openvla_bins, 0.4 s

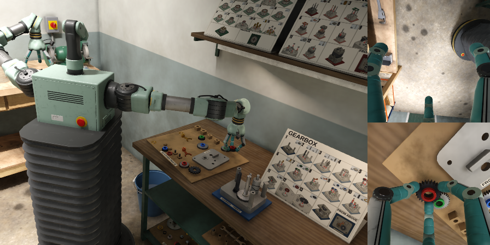R 261 133 1559, -10 89 44, -83 -32 46, 37, tips 0 -27 146, 23 13 146, -23 14 146. L -834 -334 1684, -9 89 44, 98 15 -10, 142, tips 0 82 147, 71 -41 147, -71 -41 147. Base. Camera 842, 9 -89 -44

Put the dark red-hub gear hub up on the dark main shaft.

123 123 125 128 129 126 40 128 128 128 128 128 128 128 128 128 121 129 129 128 129 127 255 128 128 128 128 128 128 128 128 128 123 153 128
